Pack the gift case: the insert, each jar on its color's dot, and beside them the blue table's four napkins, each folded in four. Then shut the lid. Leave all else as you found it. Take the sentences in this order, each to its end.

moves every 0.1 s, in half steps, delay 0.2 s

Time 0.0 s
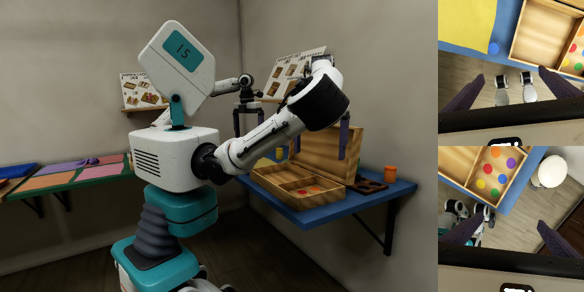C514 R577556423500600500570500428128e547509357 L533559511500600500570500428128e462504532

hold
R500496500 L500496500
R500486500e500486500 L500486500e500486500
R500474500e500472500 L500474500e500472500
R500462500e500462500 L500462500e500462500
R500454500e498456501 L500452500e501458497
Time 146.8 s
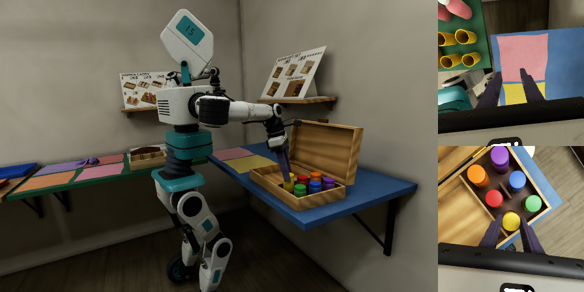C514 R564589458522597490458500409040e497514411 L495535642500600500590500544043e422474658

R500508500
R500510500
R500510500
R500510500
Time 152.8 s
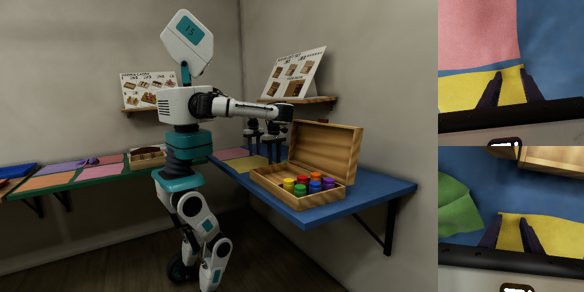C514 R573607559500600500406500465041e566528485 L552607611500600500594500535043e490505635

hold
R500504500 L500502500
R500506500 L500506500
R500508500 L500508500
R500508500 L500506500
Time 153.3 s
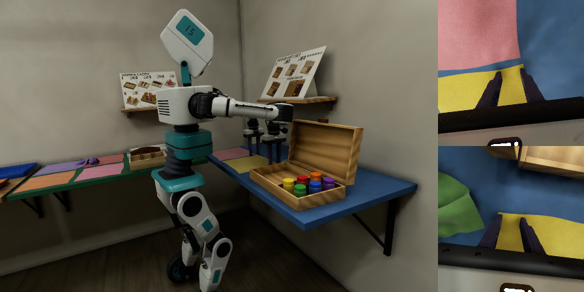C514 R573608558500600500406500465041e566528485 L552608611500600500594500535043e490505635

R499506498 L500506500
R499504498 L500506500
L498508501500500500497
hold
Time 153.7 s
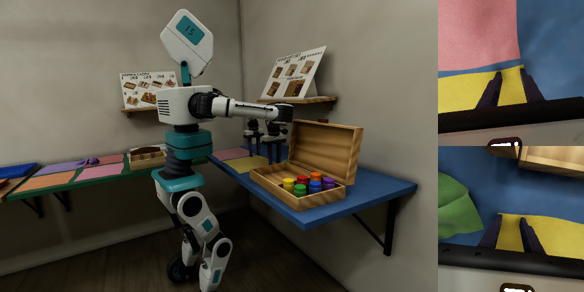C514 R573609558500600500406500465041e566528485 L552609611500600500594500535043e491506635

R500506500 L498506501
L500506500500500500509
L500506500
R499504498
hold
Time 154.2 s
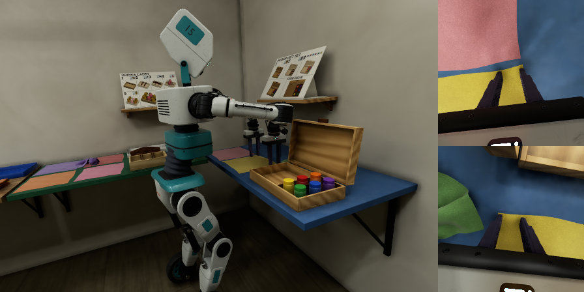C514 R573609559500600500406500465041e566528485 L552609611500600500594500535040e490506635

hold
hold
R500504500500500500495 L498506501500500500494
hold
R499506498 L500508500
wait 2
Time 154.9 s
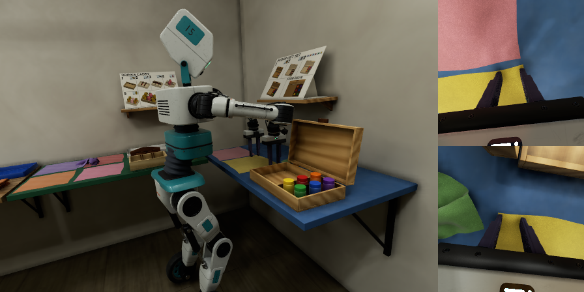C514 R573609559500600500406500465041e566528485 L552609611500600500594500535042e490506635

R502504499 L498506501
R502504499500500500496 L498506501500500500497
hold
R500506500500500500496 L500508500500500500495
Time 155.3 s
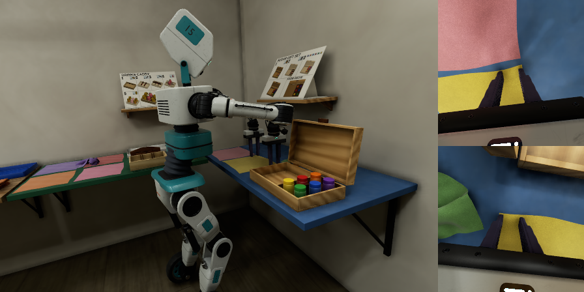C514 R573609558500600500406500465037e566528485 L552609611500600500594500535036e490506635

hold
L500506500
hold
R500506500500500500495 L500508500500500500496
hold
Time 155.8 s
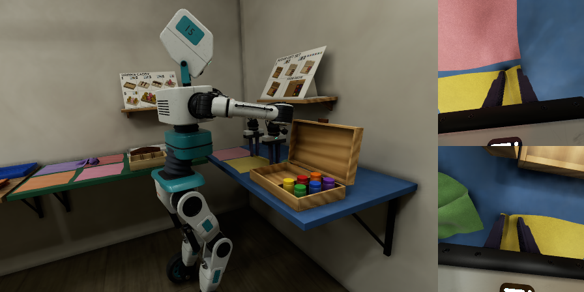C514 R573609558500600500406500465029e566529485 L552609611500600500594500535029e490506635

R502506499500500500497 L500506500500500500496
hold
R502508499500500500495 L500508500500500500496
hold
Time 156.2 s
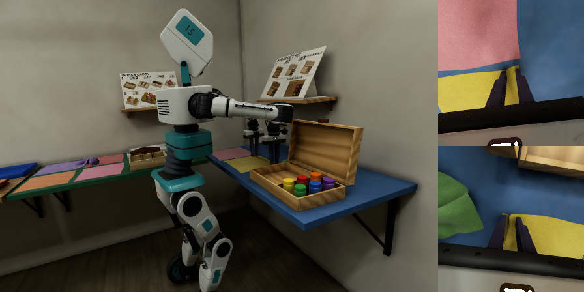C514 R573609559500600500406500465021e566529485 L552609611500600500594500535021e490506635

R501506497500500500496 L498508501500500500495
hold
R502508499498500501493 L500506500501500502494
R499508498498500501493 L500508500501500502494
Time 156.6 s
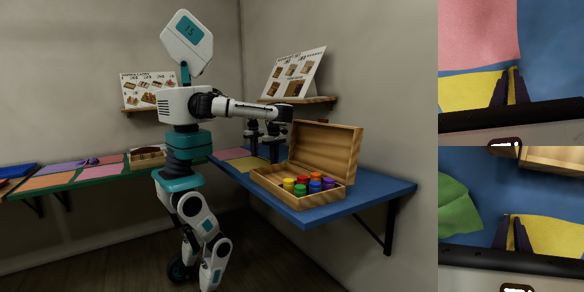C514 R573609559500600501406500465013e566529485 L552609611500600500594500535013e490506635

R499506498 L500508500500500500495
hold
hold
R499508498
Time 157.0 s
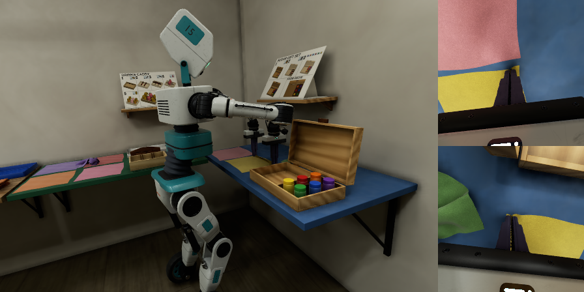C514 R573609559500600500406500465003e566529485 L552609611500600500594500535002e491506635

hold
hold
R499506498
hold
hold
R499508498 L498510501
hold
L498508501
R499506498
hold
L498510501
R499508498
hold
L498508501
hold
R499506498
L498510501
hold
hold
R499508498 L498508501
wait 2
L498510501
R499506498
hold
R499508498
hold
L498508501
R499506498
hold
L498510501
R499508498
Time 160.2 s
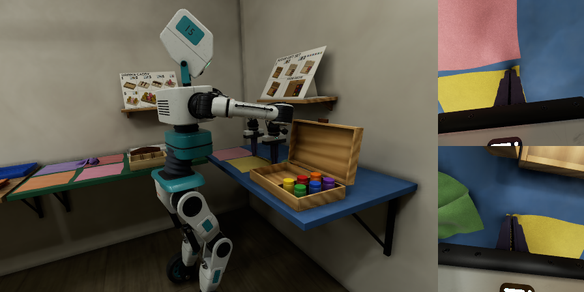C514 R573609559500600500406500465003e566529485 L552609611500600500594500535002e491506635

R499508498500500500495
L498508501
hold
L498510501
R499506498
hold
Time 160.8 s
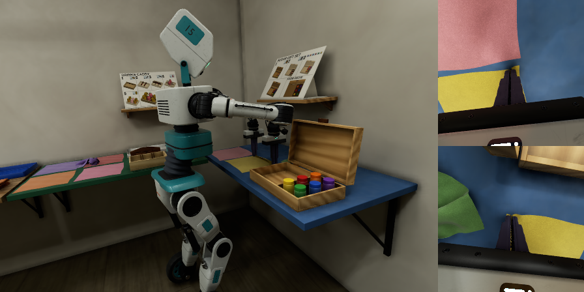C514 R573609559501600501406501465003e566529485 L552609611500600500594500535002e491506635

R499508498
L498508501
hold
hold
L498510501
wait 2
R499500498 L498504501
R498494497 L498496501
R496482497 L496484500
R492472498 L492472498
R486468496 L485466494
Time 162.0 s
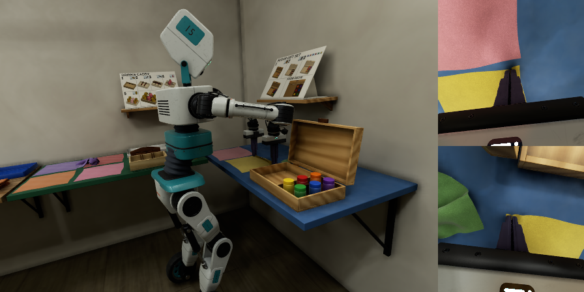C514 R573608558500600500406500465002e566528484 L552609611500600500594500535002e490506635

R482466492 L480468493
R474468490 L475468491
R468472488 L469470490
R465474487 L463476487
